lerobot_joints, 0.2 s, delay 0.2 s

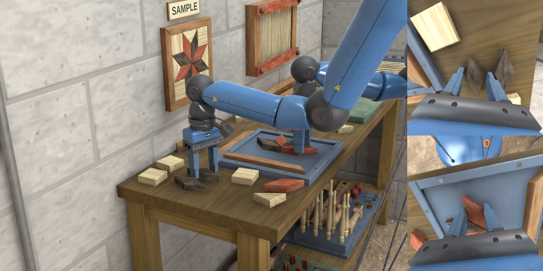R joints -38 0 107 0 -107 38, 359 -2 38, 0 0 -100, 1 100 0, 39. L joints 3 17 83 0 -100 -27, 539 240 25, 0 0 -100, 41 91 0, 51. Torso joints 724. Base. Camera -103 1246 580, 50 -79 -36, -85 -52 -4
{"right_j1.pos": -37.5, "right_j2.pos": -0.1, "right_j3.pos": 106.8, "right_j4.pos": -0.1, "right_j5.pos": -106.8, "right_j6.pos": 37.8, "right_grip.pos": 41, "left_j1.pos": 3.1, "left_j2.pos": 16.9, "left_j3.pos": 82.9, "left_j4.pos": 0.1, "left_j5.pos": -99.8, "left_j6.pos": -27.4, "left_grip.pos": 54, "t1.pos": 723.8, "forward.pos": 0.0, "left.pos": 0.0, "turn_left.pos": 0.0}

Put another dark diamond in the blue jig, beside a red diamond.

{"right_j1.pos": -37.5, "right_j2.pos": -0.1, "right_j3.pos": 106.9, "right_j4.pos": -0.1, "right_j5.pos": -106.9, "right_j6.pos": 37.8, "right_grip.pos": 57, "left_j1.pos": 3.1, "left_j2.pos": 16.9, "left_j3.pos": 82.9, "left_j4.pos": 0.1, "left_j5.pos": -99.8, "left_j6.pos": -27.4, "left_grip.pos": 37, "t1.pos": 723.8, "forward.pos": 0.0, "left.pos": 0.0, "turn_left.pos": 0.0}
